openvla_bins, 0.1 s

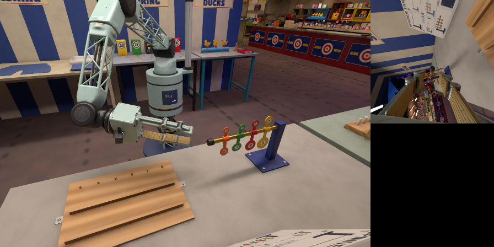R -3 42 646, 98 20 -1, -12 64 76, 50. Camera 547, 1 -86 -52

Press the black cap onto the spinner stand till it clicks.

118 117 136 128 128 128 73
